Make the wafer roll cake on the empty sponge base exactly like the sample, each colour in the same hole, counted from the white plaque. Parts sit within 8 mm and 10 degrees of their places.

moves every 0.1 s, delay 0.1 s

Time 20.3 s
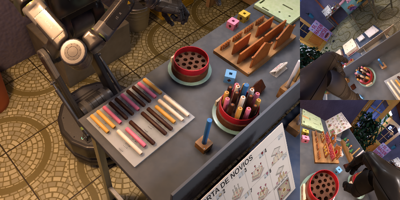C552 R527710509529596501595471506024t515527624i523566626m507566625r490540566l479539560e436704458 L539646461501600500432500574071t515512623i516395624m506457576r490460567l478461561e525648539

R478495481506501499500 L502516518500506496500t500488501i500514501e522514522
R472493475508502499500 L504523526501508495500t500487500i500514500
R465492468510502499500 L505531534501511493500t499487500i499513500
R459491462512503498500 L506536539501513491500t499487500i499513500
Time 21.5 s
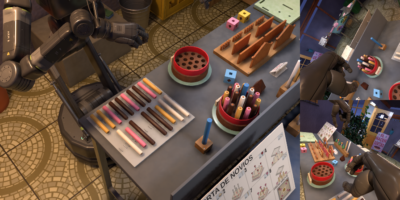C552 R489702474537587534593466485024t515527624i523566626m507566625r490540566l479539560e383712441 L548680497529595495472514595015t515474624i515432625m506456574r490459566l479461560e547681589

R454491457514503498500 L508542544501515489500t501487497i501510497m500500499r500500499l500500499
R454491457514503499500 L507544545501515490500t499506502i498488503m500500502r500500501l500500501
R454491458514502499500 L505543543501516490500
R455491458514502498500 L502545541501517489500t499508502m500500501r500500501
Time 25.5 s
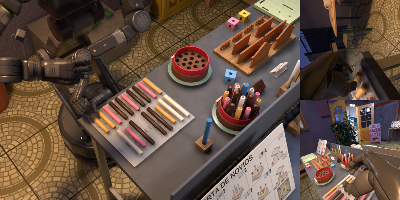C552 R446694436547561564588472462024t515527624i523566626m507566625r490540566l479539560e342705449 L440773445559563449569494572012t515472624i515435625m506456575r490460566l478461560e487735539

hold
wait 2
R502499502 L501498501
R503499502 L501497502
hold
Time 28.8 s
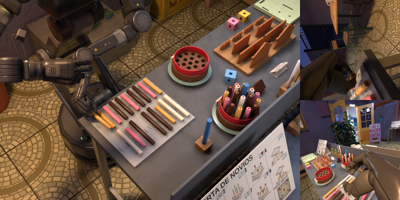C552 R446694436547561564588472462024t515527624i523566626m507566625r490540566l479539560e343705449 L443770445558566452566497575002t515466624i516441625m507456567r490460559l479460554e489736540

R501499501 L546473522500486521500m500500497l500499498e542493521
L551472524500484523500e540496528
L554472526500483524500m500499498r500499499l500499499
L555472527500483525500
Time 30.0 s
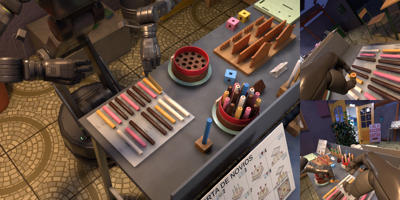C552 R447694436547561564588472462024t515527624i523566626m507566625r490540566l479539560e343706449 L499743474500596472492528596003t515466624i516441624m507455563r490458556l478458551e522732580

L557480529501482525500
L557482530500482526500
L556484530500483525500
L554485528500484524500
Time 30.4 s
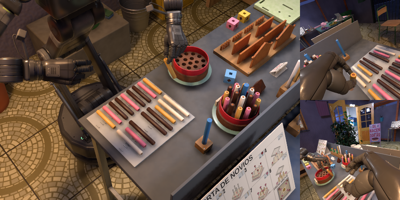C552 R447694436547561564588472462024t515527624i523566626m507566625r490540566l479539560e342706449 L520735484474592470462519591003t515466624i516441624m507455563r490458556l478458551e528727594

L546487524500486521500
L539489520500488518500
L528493515500492513500
L519495511500494508500
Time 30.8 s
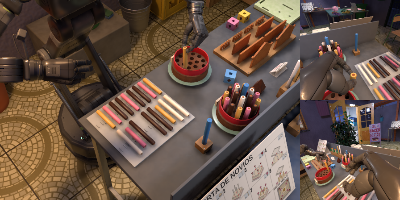C552 R447694436547561564588472462024t515527624i523566626m507566625r490540566l479539560e342706449 L537730493455581463442505581003t515466624i516441624m507455563r490458556l478458551e530722603

L509498506
L503498503
hold
L500499501500500500500
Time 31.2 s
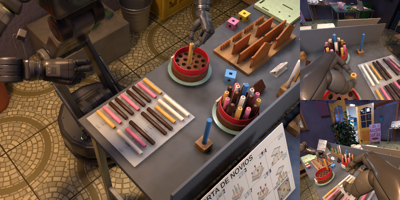C552 R447694436547561564588472462024t515527624i523566626m507566625r490540566l479539560e343706449 L542729496451578460437501578003t515466624i516441624m507455563r490458556l478458551e530721605

hold
Li501508498r500499500l501501501
hold
hold
Ll501501501
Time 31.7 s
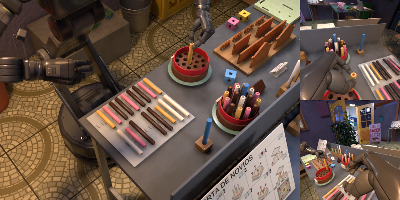C552 R447694436547561564588472462024t515527624i523566626m507566625r490540566l479539560e343706449 L542728496451578460437500578003t515466624i516441625m507455563r490457556l478459552e530721605

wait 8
L499500500
hold
hold
hold
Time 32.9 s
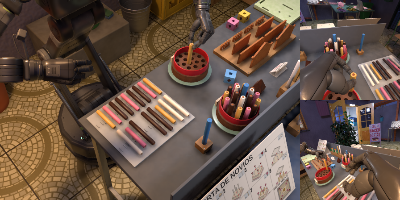C552 R447694436547561564588472462024t515527624i523566626m507566625r490540566l479539560e343706449 L542729496451578460437500578003t515466624i516441625m507455563r490457556l479460552e530721605

L499506502
L499514503499500499500
L499521503498500498500
L499523502
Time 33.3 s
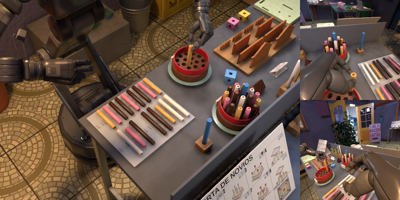C552 R447694436547561564588472462024t515527624i523566626m507566625r490540566l479539560e343706449 L542732496452578460437501578003t515466624i516441625m507455563r490457556l479460552e529722606

L499521500
L500517499
L500514499
L500511500
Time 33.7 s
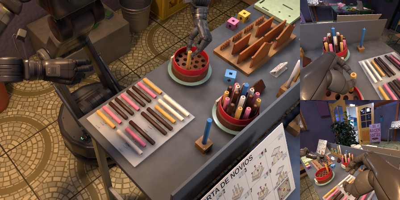C552 R447694436547561564588472462024t515527624i523566626m507566625r490540566l479539560e343706449 L542739496453578459437503578003t515466624i516441625m507455563r490457556l479460552e527725607

L500510501
L500509501
L500511501
L500513500
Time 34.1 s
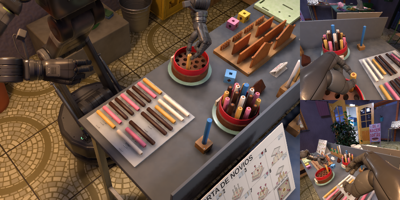C552 R447694436547561564588472462024t515527624i523566626m507566625r490540566l479539560e343706449 L542744496453578459437503578003t515466624i516441625m507455563r490457556l479460552e525727608

L500514501
L500513501
L500508501
hold
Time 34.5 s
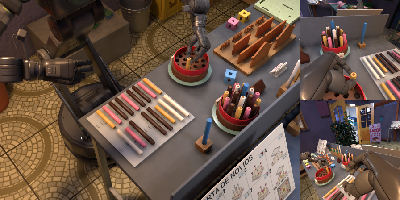C552 R447694436547561564588472462024t515527624i523566626m507566625r490540566l479539560e343706449 L542750496453578459437503578003t515466624i516441625m507455563r490457556l479460552e524728608

hold
Lt501493498i501506498l500501501
Lt500498499i500502499l500500501
L501498500t500501500i500499500l500499500
Lt500501500i500499500l500499500
Lt500502500i500498500
L499498501t500502500i500498500
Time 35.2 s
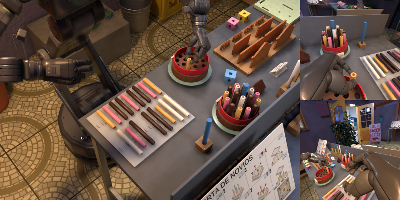C552 R447694436547561564588472462024t515527624i523566626m507566625r490540566l479539560e343706449 L542750496453578459437503578005t515467624i516439625m507455563r490457556l478460553e524728608

L499492501t500503500i499497500
L498486500m500500502r500501501
L494485497500502497500t500502500m500499504r500500503l501501504
L486490493500505493500i500499500m500501506r500502506
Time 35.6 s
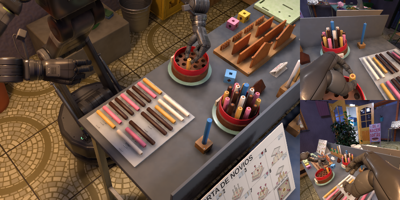C552 R447694436547561564588472462024t515527624i523566626m507566625r490540566l479539560e343706449 L541747496453578459437503578009t515470624i515436625m507455563r490457557l478460553e524728608

L474496488500509488500t500501500m500503506r500501503l500501503
L465500483500511483500m500501506r500503504l500500502
L457504479500514479500m499500505r500501504
L452507477500515477500r500501504l501500502
